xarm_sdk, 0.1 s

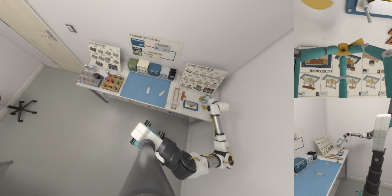R 694 -228 109, 48 30 -82, -6 95 31, 18, tips 0 -17 199, 15 10 199, -10 6 197. Base. Camera 23 24 1104, 28 23 -93, 61 -79 -1
arm.set_servo_cartesian([694.5, -227.6, 108.9, 159.5, 28.6, 173.7])
arm.set_gripper_position(90)
arm.move_thumb(0.0, -17.3, 198.6)
arm.move_index(15.1, 10.0, 199.0)
arm.move_middle(-9.8, 5.9, 197.4)
base.move(0.0, 0.0, 0.0)

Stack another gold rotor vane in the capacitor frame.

arm.set_servo_cartesian([645.4, -204.4, 113.8, 158.2, 28.7, 149.1])
arm.set_gripper_position(6)
arm.move_thumb(0.0, -11.3, 197.6)
arm.move_index(8.1, 3.0, 196.0)
arm.move_middle(-7.2, 4.1, 196.6)
base.move(-0.1, -0.1, 0.0)
